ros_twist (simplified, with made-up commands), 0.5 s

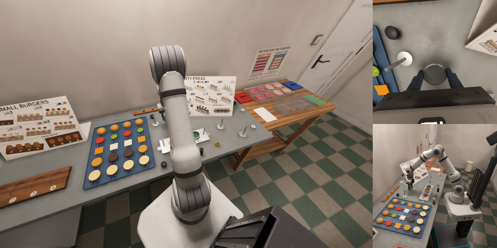R 536 -246 73, 1 -1 -100, -40 -92 0, 57. Base. Head -43 47. Camera -18 96 690, 50 -47 -73, -68 -73 0

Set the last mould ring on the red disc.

twist: {linear: {x: -0.236, y: 0.127, z: 0.032}, angular: {x: 0.00, y: 0.00, z: 0.00}}
gripper: {position: 0.048}
cmd_vel: {linear: {x: 0.000, y: 0.000}, angular: {z: 0.000}}
head: {pan: 0.00, tilt: 0.00}
